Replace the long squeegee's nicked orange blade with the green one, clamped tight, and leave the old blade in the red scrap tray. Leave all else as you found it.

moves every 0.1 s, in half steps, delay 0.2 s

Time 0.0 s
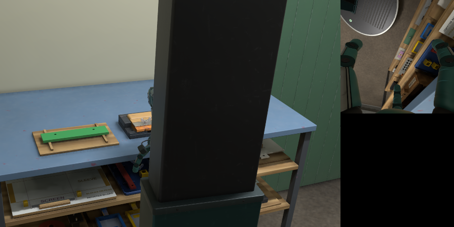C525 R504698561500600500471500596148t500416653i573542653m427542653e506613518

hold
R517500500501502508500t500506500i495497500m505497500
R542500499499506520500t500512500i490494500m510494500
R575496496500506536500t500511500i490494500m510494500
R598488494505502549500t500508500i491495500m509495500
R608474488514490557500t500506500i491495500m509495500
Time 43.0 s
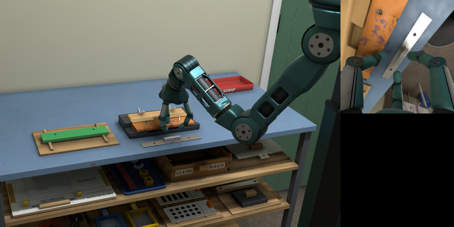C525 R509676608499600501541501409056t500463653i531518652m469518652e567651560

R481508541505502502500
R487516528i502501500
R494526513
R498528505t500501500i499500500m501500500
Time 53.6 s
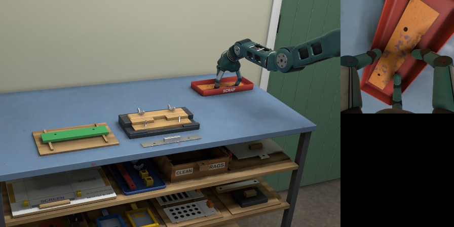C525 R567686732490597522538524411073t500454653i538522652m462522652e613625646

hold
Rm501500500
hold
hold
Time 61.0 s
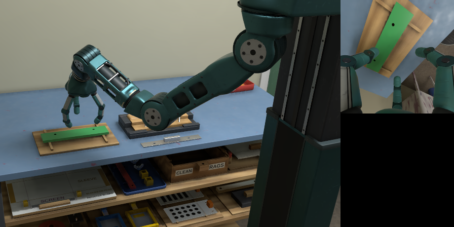C525 R436667589498600505543505410085t500449653i544525653m456525652e500635543

R490518508
R483538517500502500500
R477552525500504500500
R475556524500504500500
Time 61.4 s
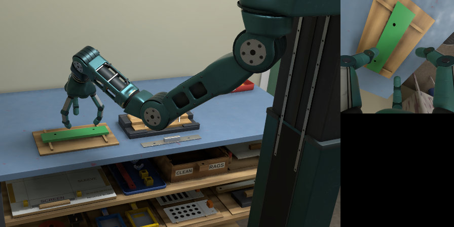C525 R435669589498600505543505410085t500449653i544525653m456525652e500635543

R481552518
R489544510
R497536503
R500530500t500503500i498499500m502499500
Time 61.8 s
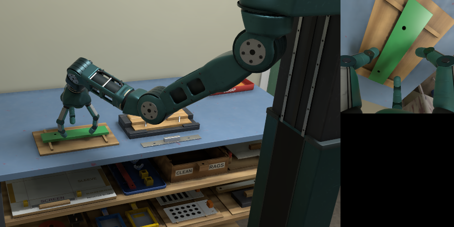C525 R431679594498600504541505409085t500449653i544525653m456525652e497632545

R502520499t500508500i493496500m507496500
R500510500t500512500i490494500m510494500
Rt500512500i490494500m510494500
Rt500501499i499499499m501499499
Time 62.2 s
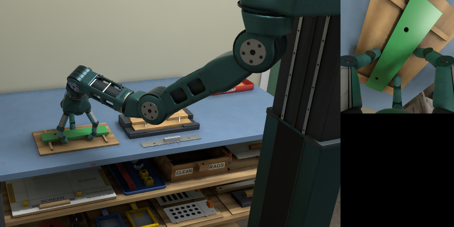C525 R431685594498600505541505409075t500454653i540523653m460523652e497632545

Rt500505498i494497498m506497498
Rt500511496i488493496m512493496
R498498501t500513497i486492496m513492496
R500482500t500516497i484491496m515491496
R502466499
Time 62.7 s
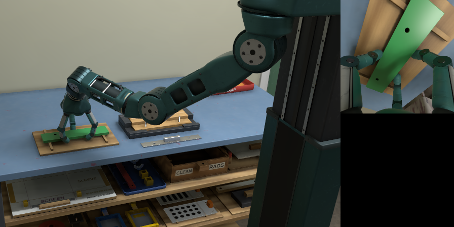C525 R431686594498600505541505409064t500457652i534520652m466520651e498632545

R510458498i488493497
R523462498i490494497m510494497
R549470499
R570476500
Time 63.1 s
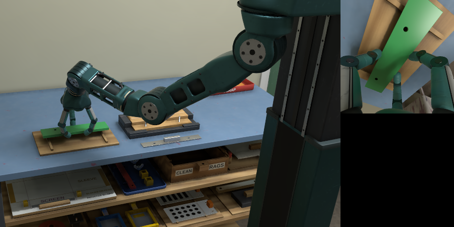C525 R431682594498600505541505409058t500456653i529517651m470517651e498632545

R589478498
R597478497500498500500
R601478497
R595480497
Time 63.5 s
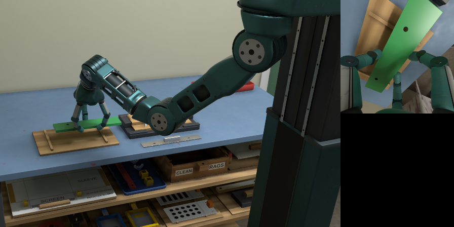C525 R444675593498600505541506409058t500456653i529517651m471517651e506641543

R582482498
R568486499499498498500
R546490498
R530494500
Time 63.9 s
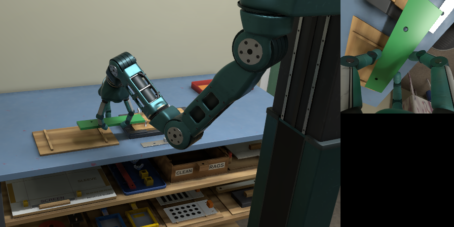C525 R463671593497600505542506409058t500456653i529517651m471517651e518649541

R513496500
hold
hold
R500500500
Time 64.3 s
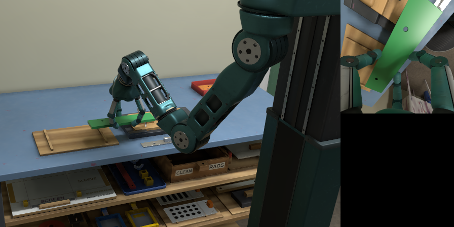C525 R470669592497600505543506410058t500456653i529517651m471517651e522651541

B499500500
B492500499
B480500499
B465500498
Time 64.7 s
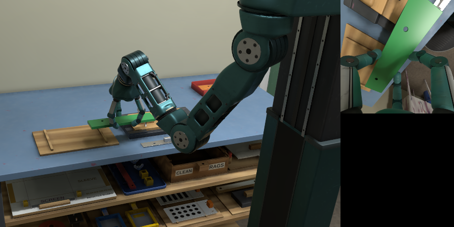C525 R470669592498600505543505410058t500456653i529517651m471517651e522651541

B452500497
B442500496
B436500495
B436500495
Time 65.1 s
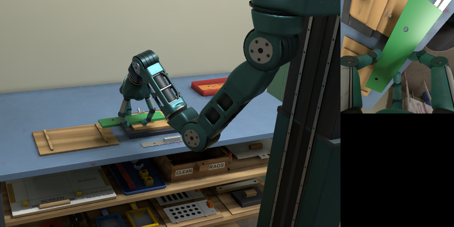C525 R481670598498600505542505410058t500456653i529517651m471517651e533651546

B439500495
B446500496
B457500497
B471500498
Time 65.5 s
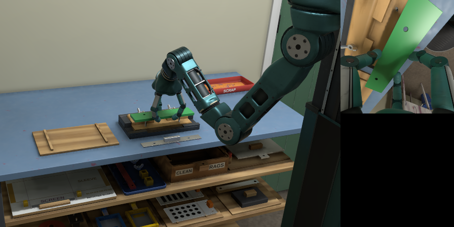C525 R506669610498600505541505409058t500456653i529517651m471517651e556651558

B486500499
hold
hold
hold
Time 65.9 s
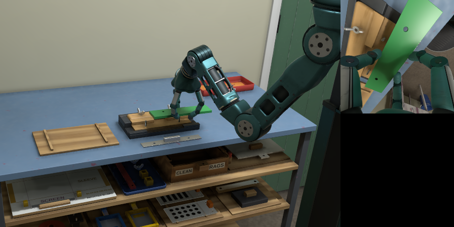C525 R519669617497600505541505409058t500456653i529517651m471517651e569651564

hold
hold
R480504503
R455510506
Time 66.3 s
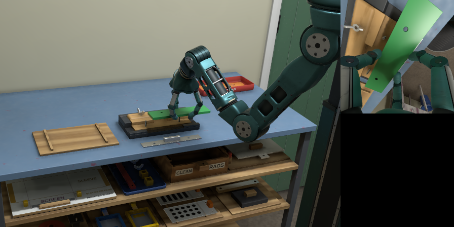C525 R518670616498600505541505409058t500456653i529517651m471517651e569651563

R437514508
R439516507
R455520506501500502500
R478522504
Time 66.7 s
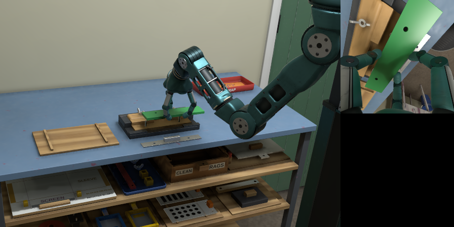C525 R511671617498600505541505409058t500456653i529517651m471517651e565648565

R494516500
hold
hold
hold
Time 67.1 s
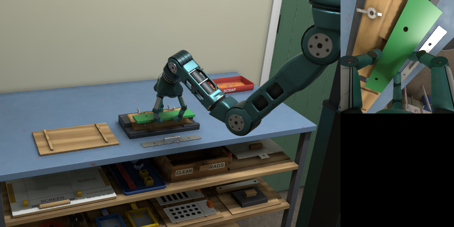C525 R505676618498600505541505409058t500456653i529517651m471517651e562647565

R501506502
R501512502
R500518500
R499518498
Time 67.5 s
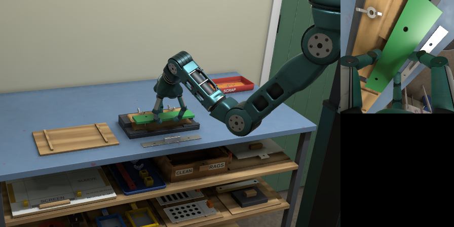C525 R504676618497600505541506409058t500456653i529517651m471517651e562647565

R499522498
R500522500m510494497
R500516500t500513498i495497499m505497499
R500508500t500504499i504502501m496502501
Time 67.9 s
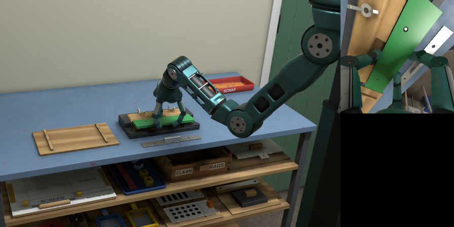C525 R504681618498600505541505409058t500456653i529517651m471517651e563648564

Rt500498500i511506502m489506502
Rt500497500i512507501m488507502
Ri510506500m490506501
Ri504502500m496502500
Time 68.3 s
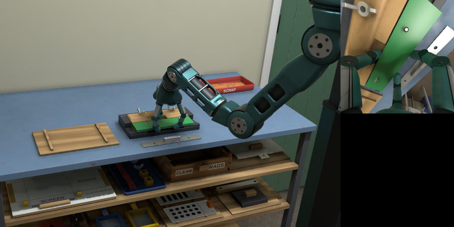C525 R504682618497600505541506409065t500455653i533519652m466519652e564648564

R500496500
R502480499i499499500m501499500
R504464494t500503500i498499500m502499500
R515470471497500499500t500509500i493496500m507496500
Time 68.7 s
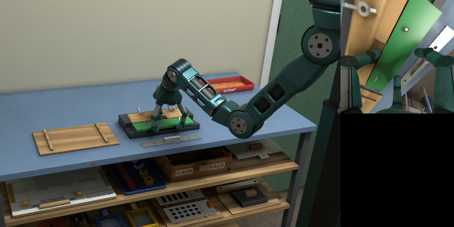C525 R504682618497600505541506409080t500453653i542524653m458524653e564648564

R525488446495500498500t500512500i490494500m511494500
R532502435494500496500t500513500i489494500m511494500
R529504438494500496500t500513500i489494500m511494500
R522504454495500498500t500508500i489494500m511494500
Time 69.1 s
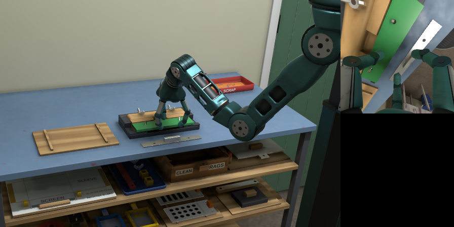C525 R508677611498600503541504409061t500463653i534520653m466520653e565650562

R514504469t500506500i495497500m505497500
R508502486497500499500t500504500i495497500m505497500
Rt500505498i495497498m505497498
Rt500501500i498499500m503499500
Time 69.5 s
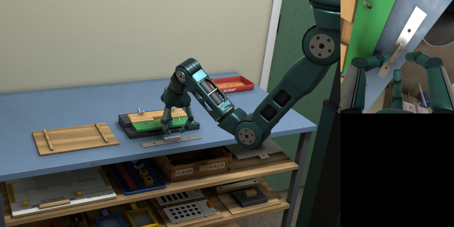C525 R512678602499600501541501409038t500474653i524514653m476514653e568653557

Ri499499500
R500502500
R498518501500498500500
R499536503
R501542502
